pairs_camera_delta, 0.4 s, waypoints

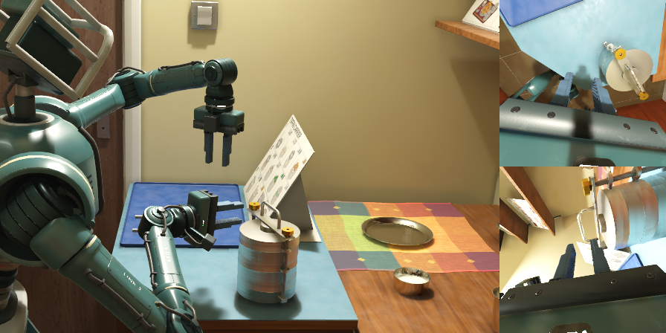R -30 103 1552, 77 -7 63, -13 96 26, 26. L -77 -17 1660, -5 95 31, 91 17 -39, 33. Base. Camera 797, 5 -95 -31

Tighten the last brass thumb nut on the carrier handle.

done
